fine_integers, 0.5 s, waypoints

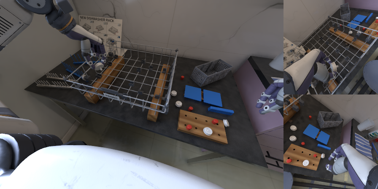R 392 -311 234, -25 6 -97, 94 -24 -26, 5, tips 15 32 125, 16 61 125, 6 44 74, -10 40 66, -21 39 59. L 405 294 271, -28 -10 -95, -90 36 23, 17, tips 14 -25 124, 15 -68 125, 7 -45 63, -10 -43 55, -22 -42 51. Base. Camera 122 22 512, 59 17 -79, 28 -96 0
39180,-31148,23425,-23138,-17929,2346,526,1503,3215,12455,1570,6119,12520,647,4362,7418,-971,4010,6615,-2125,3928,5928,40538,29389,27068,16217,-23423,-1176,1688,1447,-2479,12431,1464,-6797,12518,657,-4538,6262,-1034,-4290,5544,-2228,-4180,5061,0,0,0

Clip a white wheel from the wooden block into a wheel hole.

39178,-31244,23402,-23123,-17925,2350,539,1501,3184,12377,1562,6154,12523,642,4354,7417,-976,4021,6587,-2107,3919,5968,40522,29290,27107,16237,-23435,-1177,178,1594,-3958,12089,1689,-5318,12125,658,-4548,6265,-1068,-4234,5605,-2186,-4181,5049,77,2287,-366
